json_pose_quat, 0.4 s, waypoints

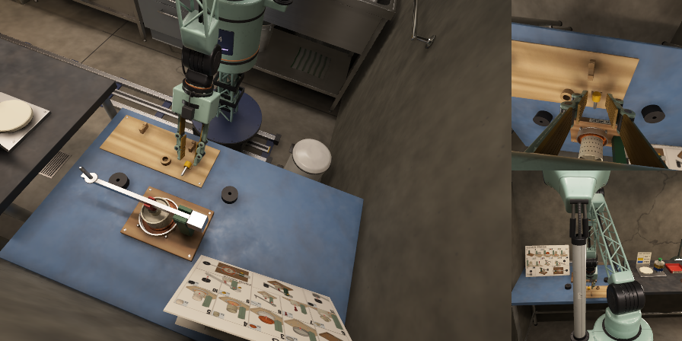R 703 125 50, 42 0 -91, 1 100 0, 46. Camera 1091 401 830, -48 -4 -88, -33 94 13
{"arm": {"position": [0.703, 0.125, 0.050], "rotation": [0.217, 0.004, 0.976, -0.001], "gripper": 0.046}}

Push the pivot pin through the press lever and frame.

{"arm": {"position": [0.706, 0.125, 0.032]}}
